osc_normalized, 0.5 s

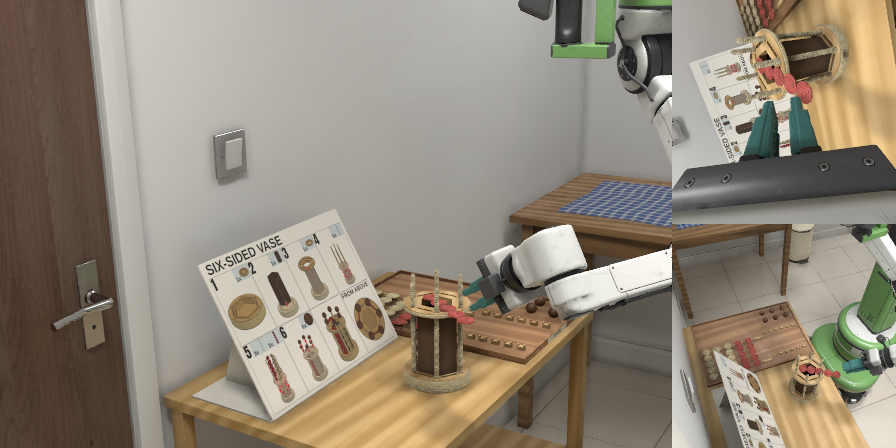R 531 396 210, 70 -43 -57, -55 19 -81, 17. Base. Camera 29 1780 774, 47 -84 -28, -88 -48 -3

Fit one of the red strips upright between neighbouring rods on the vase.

[-0.056, 0.054, -0.105, 0.032, -0.228, -0.268, 0.64, 0.000, 0.000, 0.000]
